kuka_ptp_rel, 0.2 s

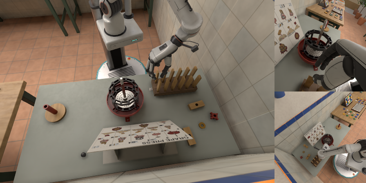R joints -27 25 101 -64 90 128, 589 89 198, 25 -7 -97, -28 -96 0, 24, tips 22 44 177, 33 89 178, 9 89 178, -14 57 94, -31 55 85. Torso joints 501. Base. Camera 945 -193 806, -44 19 -88, 39 92 0

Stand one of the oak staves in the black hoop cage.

PTP_REL {A1 -0.25, A2 1.86, A3 -2.01, A4 0.07, A5 0.71, A6 -0.95}
GRIP(25.2)
